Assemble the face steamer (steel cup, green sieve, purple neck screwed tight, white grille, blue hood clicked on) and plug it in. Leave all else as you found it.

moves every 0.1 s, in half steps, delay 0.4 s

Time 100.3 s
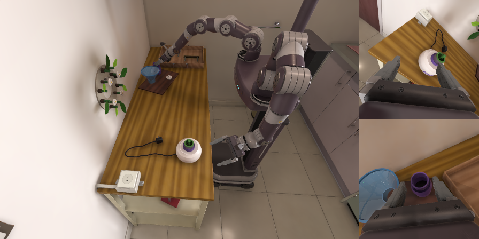C548 R448697583429565527536500593069e533613544 L537689360419559497472466590094e586587366

R496502504
hold
R503498500
R501496499501500501476
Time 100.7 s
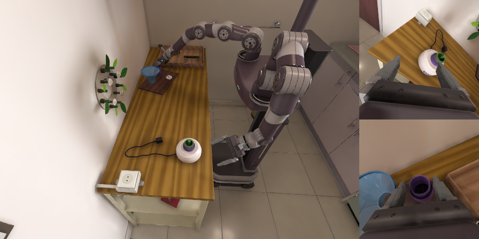C548 R444701585429565527536500593069e532619544 L537689360419559497472466590094e586587366

hold
hold
hold
hold
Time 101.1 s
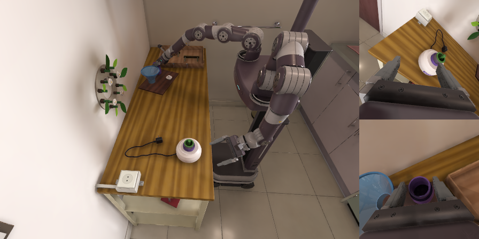C548 R443701585429565528536500593054e532620544 L537689360419559497472466590094e586587366

hold
R506490500500500500490
R510480499
R517460500
R525444497
R531428497
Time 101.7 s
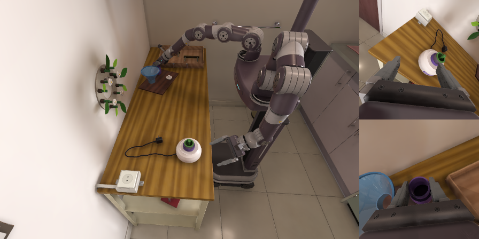C548 R444701585429564528536500593051e532619544 L537689360419559497472466590094e586587366

R534420497499498499500
R531416494499494499500
R527414487500490500500
R523424469500484500500
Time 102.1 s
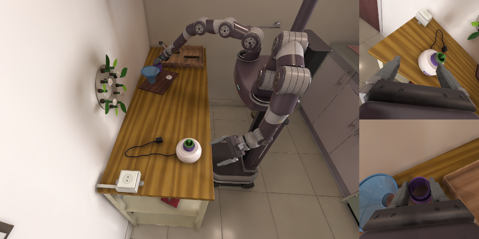C548 R448691585428564528536500593051e534607545 L537689360419559497472466590094e586587366

R521438448500480500500
R523462421499474499500
R527478400499472499500
R531492384500470500500
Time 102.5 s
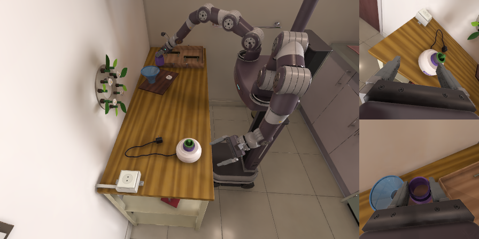C548 R453674582427564523530500595051e539589544 L537689360419559497472466590094e586587366

R533498380499470501500
R534500378497470500500
R534498381499470499500
R533498380500468500500
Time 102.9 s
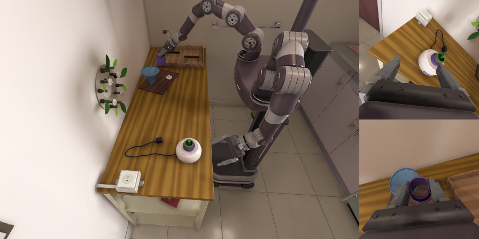C548 R458669564424564510512499599051e542578538 L537689360419559497472466590094e586587366

R533500380500470500500
R535500380497470500500
R535498380497470500500
R535498380499470499500
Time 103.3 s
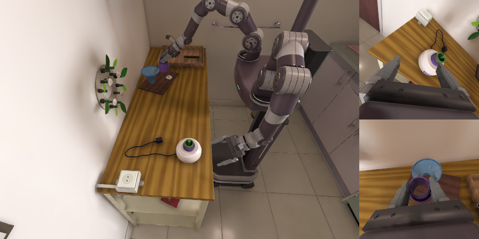C548 R465669540424564494492499600051e543573530 L537689360419559497472466590094e586587366

R535498380500470500500
R535498383500468500500
R537498381499468501500
R538500380497470500500
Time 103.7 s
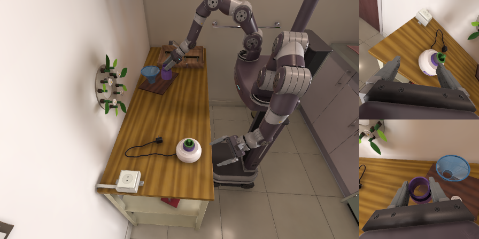C548 R472669515427565479472500596051e544569521 L537689360419559497472466590094e586587366

R537498381497470500500
R537498384499470499500
R537496384500470500500
R538498383500470500500
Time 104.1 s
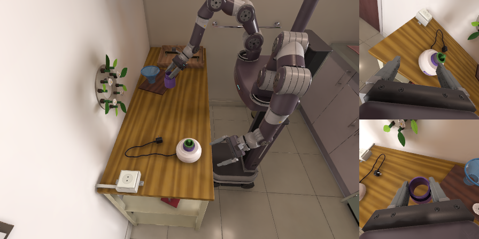C548 R479669491432564464453499588051e545568511 L537689360419559497472466590094e586587366

R538498383497470500500
R538498383497470500500
R538498385499470499500
R540498384500470500500
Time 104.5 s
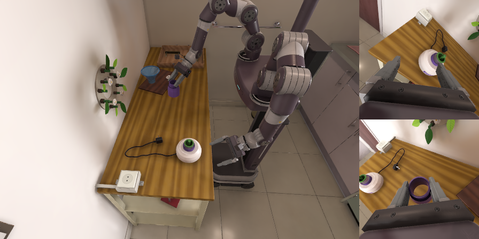C548 R487669467441565451436499577051e546567499 L537689360419559497472466590094e586587366

R540498384499470501500
R538496385497470500500
R538496385499470499500
R541496385500470500500
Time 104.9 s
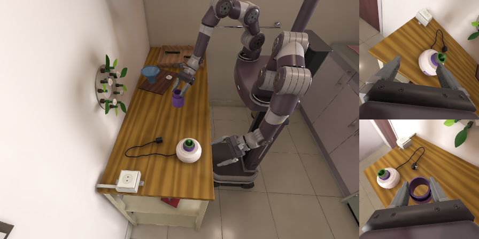C548 R494669443453565440422500562051e547568487 L537689360419559497472466590094e586587366

R540498387499470501500
R540498390497470500500
R538500394499472499500
R533504411500478500500
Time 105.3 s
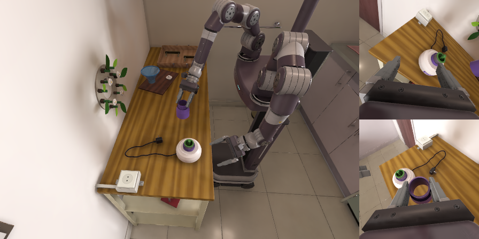C548 R502669419466565432411500545051e549570476 L537689360419559497472466590094e586587366

R525510432499482501500
R517512460499488501500
R510510482
R504504496
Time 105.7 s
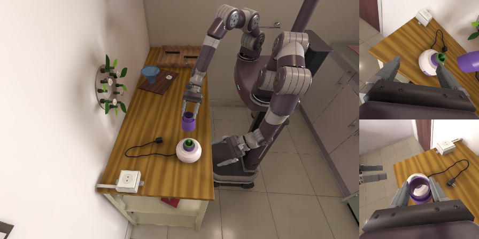C548 R509670398479565427404500527051e551575466 L537689360419559497472466590094e586587366

hold
hold
hold
hold
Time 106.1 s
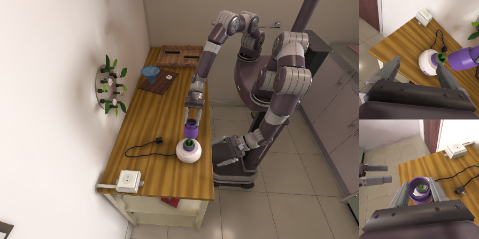C548 R511672392483564425403500522051e551578462 L537689360419559497472466590094e586587366

R499500493
R497502483
R494504472
R492506466
R492510466500500500500
R493514470
